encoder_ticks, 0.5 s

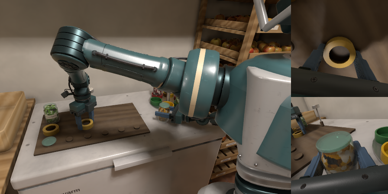R joints 56 -16 -104 64 -96 -11 -22, 340 363 47, 11 99 -10, 99 -11 0, 57. L joints 53 119 -94 93 109 -53 47, 139 658 24, 0 0 -100, 98 -17 0, 60. Torso joints 405. Base. Camera -413 219 506, 85 25 -45, 31 -95 5
2686,1871,866,2780,952,1919,1802,57,2650,3399,974,3106,3291,1446,2582,60,405,0,0,2048

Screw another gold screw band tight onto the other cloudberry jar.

2686,1871,865,2780,952,1919,1803,47,2637,3432,1030,3142,3288,1406,2613,50,405,0,0,2048
